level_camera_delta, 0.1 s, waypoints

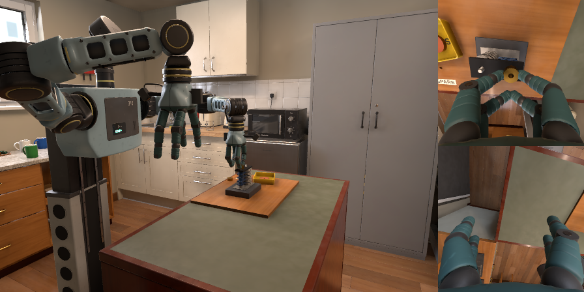R -86 109 612, 0 100 0, 27 0 96, 112, tips 19 -66 131, 19 66 131, -19 66 131, -19 -66 131. L 63 265 1075, 0 100 0, -41 0 -91, 16, tips 19 16 130, 19 -16 131, -19 -5 126, -19 5 126. Base. Camera 1253, 0 18 98, 100 1 0

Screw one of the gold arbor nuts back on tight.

R500500500500500500500 L511500511500596500486t500475488i500536479m500523485r500477485 B500500500
